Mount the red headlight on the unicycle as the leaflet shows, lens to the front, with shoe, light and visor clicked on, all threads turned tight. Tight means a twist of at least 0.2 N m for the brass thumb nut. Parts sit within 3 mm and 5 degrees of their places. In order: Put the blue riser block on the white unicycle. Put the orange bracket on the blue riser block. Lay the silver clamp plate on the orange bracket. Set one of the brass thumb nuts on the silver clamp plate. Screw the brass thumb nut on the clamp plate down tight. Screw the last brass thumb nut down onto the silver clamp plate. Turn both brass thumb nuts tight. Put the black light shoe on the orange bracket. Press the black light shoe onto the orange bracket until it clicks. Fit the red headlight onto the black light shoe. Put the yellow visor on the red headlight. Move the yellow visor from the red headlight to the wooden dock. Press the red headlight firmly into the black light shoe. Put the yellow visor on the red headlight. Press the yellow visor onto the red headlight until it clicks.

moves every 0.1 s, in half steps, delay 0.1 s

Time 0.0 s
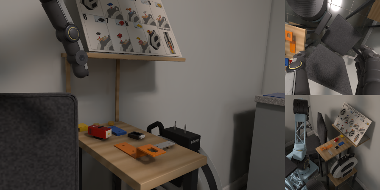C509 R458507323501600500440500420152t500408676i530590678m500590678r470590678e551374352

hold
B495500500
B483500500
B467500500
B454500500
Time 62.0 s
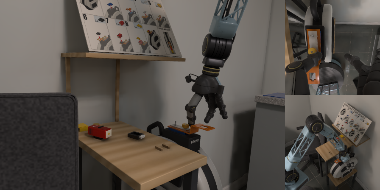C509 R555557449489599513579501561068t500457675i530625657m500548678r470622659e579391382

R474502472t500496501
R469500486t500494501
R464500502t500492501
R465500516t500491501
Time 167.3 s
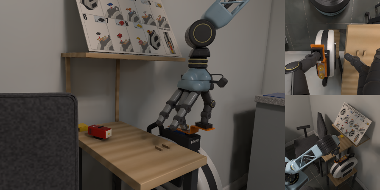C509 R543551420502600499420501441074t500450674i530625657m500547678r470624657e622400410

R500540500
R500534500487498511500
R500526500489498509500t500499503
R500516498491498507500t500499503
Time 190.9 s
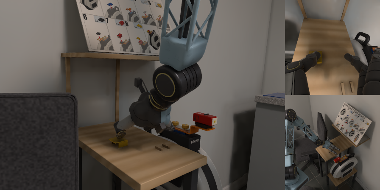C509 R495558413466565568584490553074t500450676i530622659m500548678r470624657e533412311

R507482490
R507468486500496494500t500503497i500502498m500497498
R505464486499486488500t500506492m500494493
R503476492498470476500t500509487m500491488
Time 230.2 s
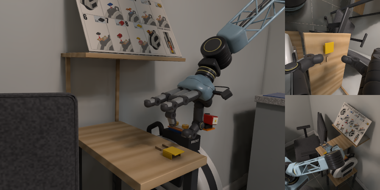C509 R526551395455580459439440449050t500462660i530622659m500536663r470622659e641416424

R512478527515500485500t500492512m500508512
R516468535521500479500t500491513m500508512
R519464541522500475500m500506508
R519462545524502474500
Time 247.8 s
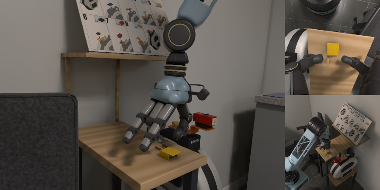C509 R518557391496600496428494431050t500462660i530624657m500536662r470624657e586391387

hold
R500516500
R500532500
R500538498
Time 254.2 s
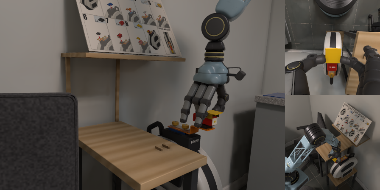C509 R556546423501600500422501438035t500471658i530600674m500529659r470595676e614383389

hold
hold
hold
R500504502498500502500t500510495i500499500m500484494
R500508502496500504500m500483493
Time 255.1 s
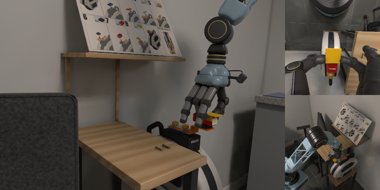C509 R556548423497600497422495438035t500471657i530597675m500529659r470595676e619385393

R500506500
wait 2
R500500500t500505498m500491497
R500498500t500500501m500499500
R502498500t500499500m500500501
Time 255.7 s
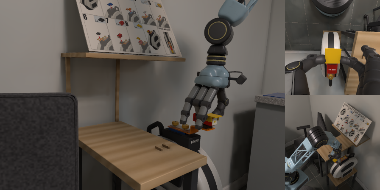C509 R556549423496600497422495438035t500470657i530595677m500529659r470595676e618386394

R502498500m500501500
Rt500499499
R500498500m500501499
R500490500t500495500i500502499m500504501r500502499
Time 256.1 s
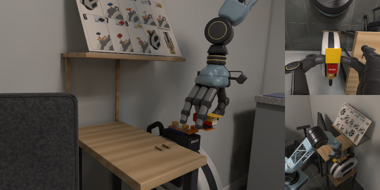C509 R556549423496600497422495438039t500469657i530595677m500531659r470595676e618385393

R500480500t500489507i500516491m500509508r500515492
R500466500t500487512i500519489m500511513r500517491
R498458498t500489515i500519488m500507513r500516490
R496458498t500492512i500515489m500508511r500515489
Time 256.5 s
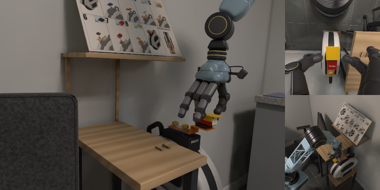C509 R556544423496600497422495438061t500458666i530610668m500542670r470609669e620383391

R494466496i500511492r500513490
R485478489i500507494m500503503
R475490480502500498500
R466498474502500496500r500502498
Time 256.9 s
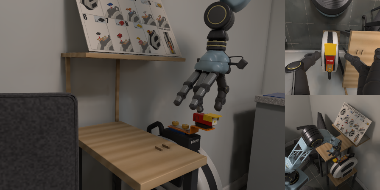C509 R554537422497600497422496438074t500451676i530623658m500548678r470623658e622380386

R462500471504500494500t500499500i500501499
R466502476
R471502480502500496500
R485500489
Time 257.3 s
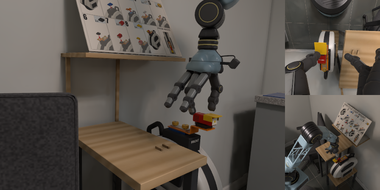C509 R547538416500600500422500438074t500450676i530624657m500548678r470624657e615380384

R494500496
hold
hold
R502508500
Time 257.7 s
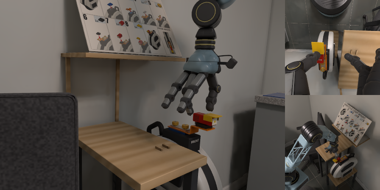C509 R545538416501600500422500438075t500450676i530624657m500548678r470625657e613380383

R502516500
R502520500
R500516500500500502500
R500514500498500504500
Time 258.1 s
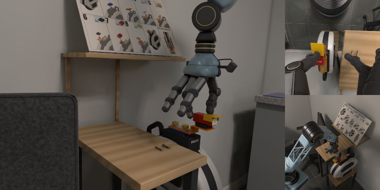C509 R546540416501600500422501438075t500450676i530624657m500548678r470625657e612381385

R500520500496500506500
R500526502493500508500t500501500
R500532500493500510500
R500536500491500509500
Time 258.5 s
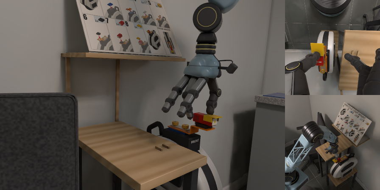C509 R546541416500600500421500438075t500450675i530624657m500548678r470625657e612381385

R498540500489498511500
R498540500
Rt500501503
hold
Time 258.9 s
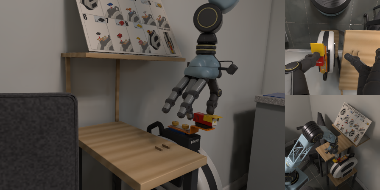C509 R546541416500600501421501439075t500450674i530624657m500548678r470625657e611381385

Rt500501504
hold
Rt500501504
hold
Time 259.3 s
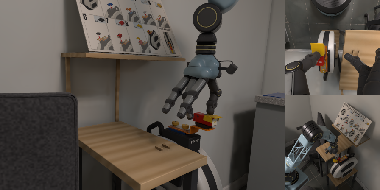C509 R546541416501600502421502439074t500450675i530624657m500548678r470625657e610381385

R500546500485498515500
R500550500
hold
hold
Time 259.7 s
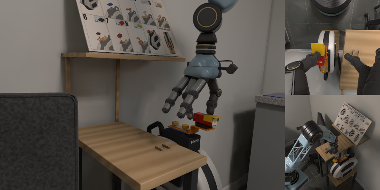C509 R546541416501600502421502439074t500451676i530624657m500548678r470625657e610381384

R498550500483496517500t500500503
hold
hold
hold
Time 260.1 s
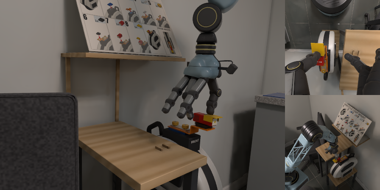C509 R546541416501600502421502439074t500451676i530624657m500548678r470625657e610381384

hold
R498540500485498513500t500500503
R498530498487498511500
R498520498491496509500
R500510498493496508500
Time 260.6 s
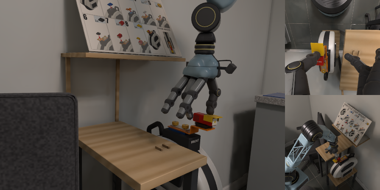C509 R546541416502600502421503439075t500450677i530624657m500548678r470625657e609381384

R498500500494498506500t500500501
R498490500494500504500
R500484500t500500499
R502482500t500500498
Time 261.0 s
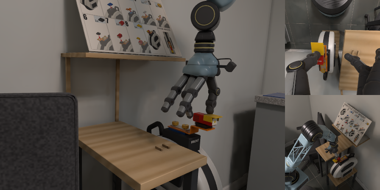C509 R545539416502600501421502438075t500450678i530624657m500548678r470625657e610381383

R502490500
R500496500t500500498
hold
hold
R491502509500498500500
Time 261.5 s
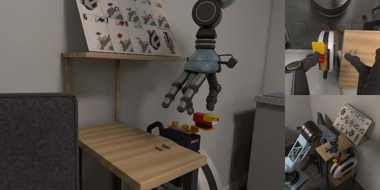C509 R546537416501600500421501438074t500450676i530624657m500548678r470625657e613379383

R483502517500496500500
R478502523
R480504523
R487508515
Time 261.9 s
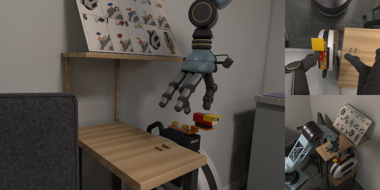C509 R543537418501600500422500437074t500450676i530624657m500548678r470625657e612381385

R491514507
R498516502
R500516500
R500516500500500502500
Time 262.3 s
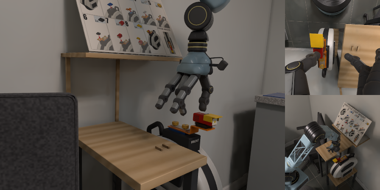C509 R541540421501600500422501437074t500450676i530624657m500548678r470625657e610383388

R500516500
R502516500498500504500e509510519
R502520500496500506500
R502528502493500508500t500500501
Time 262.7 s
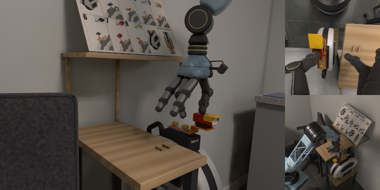C509 R541542421500600500422500437074t500450675i530624657m500548678r470625657e609384389

R500534500491500507500
R500540498491500509500
R500542498t500498502
R500542498489498511500t500498503
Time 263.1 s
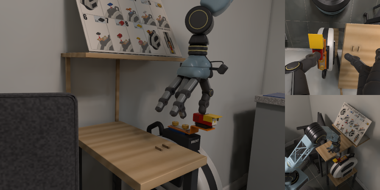C509 R541542421500600500422500437073t500452674i530624657m500548678r470625657e610385390

hold
R502542500t500498504
Rt500497504
hold
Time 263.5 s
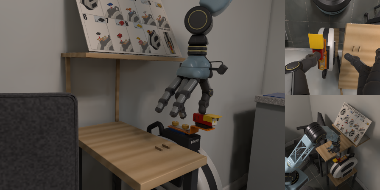C509 R541542421501600501422501437073t500452674i530624657m500548678r470625657e609385390

hold
R500534498489498513500t500496503
R500524498491498509500t500495503
R500516498493498508500t500495503
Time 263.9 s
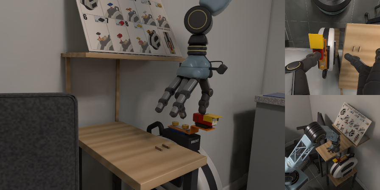C509 R541542421501600501422502437073t500452676i530624657m500548678r470625657e608384389

R502506498496500506500
R502498500496500506500
R502488500
R504472498t500497500
